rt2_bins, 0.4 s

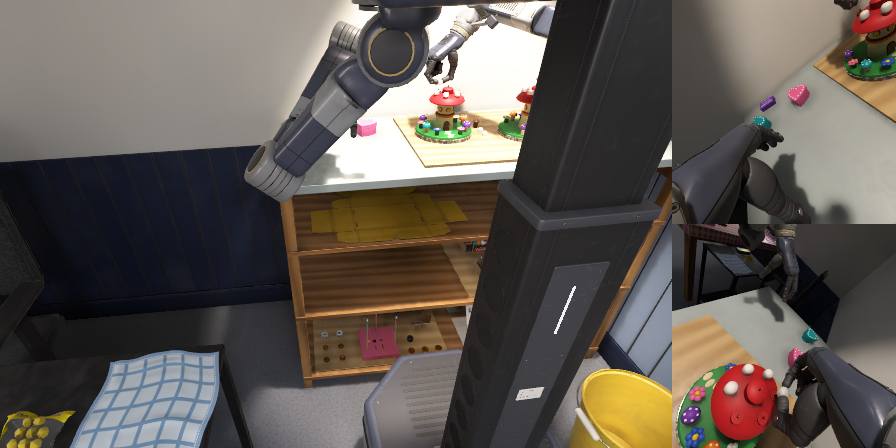R 603 -63 1009, 0 0 -100, -17 98 0, 4, tips 17 33 106, 18 59 108, 6 45 64, -10 42 57, -22 41 52. L 407 234 975, 0 0 -100, -100 0 0, 96, tips 15 12 123, 21 -106 124, 4 -106 125, -13 -107 122, -28 -104 102. Base. Camera -532 367 1303, 83 -8 -55, -11 -99 -3

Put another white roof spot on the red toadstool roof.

0 127 128 116 127 127 128 254 128 128 128 128 130 129 128 128 128 128 128 128 128 128 128 128 128 128 128 128 128 0 128 128 128 128 128 128 128 128 128 128 128 128 128 128 128 128 128 128
